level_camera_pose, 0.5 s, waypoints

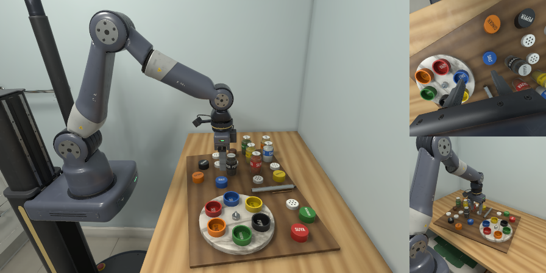R 38 412 667, 0 100 0, 10 0 100, 59. Base. Camera 556, -3 43 90, 100 6 0
R509603417500600500510500600059 B500500500

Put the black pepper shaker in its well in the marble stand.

R518602441
